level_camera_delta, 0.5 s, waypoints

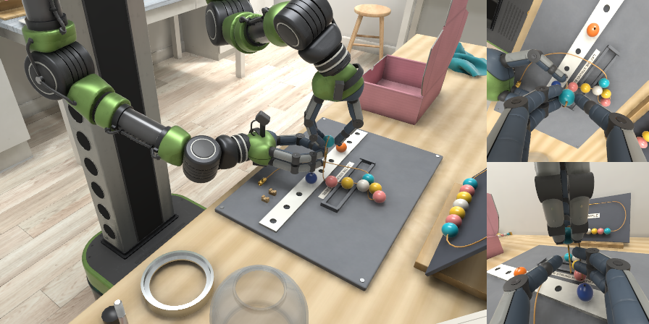R 148 459 663, 98 0 -22, -22 0 -98, 14, tips 0 -16 146, 12 15 146, -12 15 146. L 168 416 656, 0 100 0, 99 0 -15, 17, tips 0 17 145, 12 -16 146, -12 -16 147. Base. Camera 523, 0 59 81, 100 0 0

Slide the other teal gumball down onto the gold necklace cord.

R511500495500500500501t500500500i500501500m500500500 L499500500500500500485t500496499i500502499m500504499 B500500500
